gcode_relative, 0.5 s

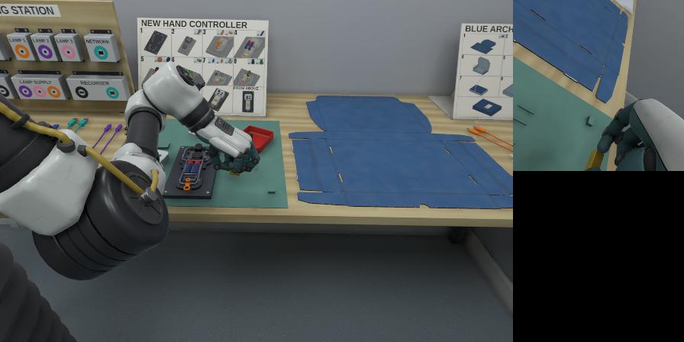R 307 -499 55, -1 -2 -100, -26 -97 2, 9, tips 18 30 107, 18 62 109, 7 45 63, -10 42 56, -22 42 51. Base. Camera -224 -463 458, 79 -12 -60, -14 -99 1

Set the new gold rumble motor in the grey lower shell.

G91 G1 X30.8 Y89.5 Z-6.3 A0.0 B-0.1 C4.6 S0.0
